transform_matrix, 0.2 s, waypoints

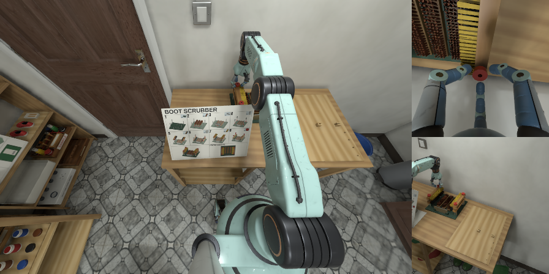R 725 14 149, 9 0 -100, 36 93 3, 38, tips 0 -27 147, 24 14 146, -23 13 147. Base. Head 0 62. Camera 34 210 741, 47 0 -88, 0 -100 0
matrix: -0.930 0.356 0.087 0.725 0.358 0.934 0.003 0.014 -0.080 0.034 -0.996 0.149; gripper: 0.038; thumb: 0.000 -0.027 0.147; index: 0.024 0.014 0.146; middle: -0.023 0.013 0.147
base: 0.000 0.000 0.000
head: 0.001 1.082

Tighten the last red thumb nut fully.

matrix: -0.984 -0.156 0.085 0.725 -0.156 0.988 0.004 0.014 -0.085 -0.009 -0.996 0.149
head: -0.002 1.077
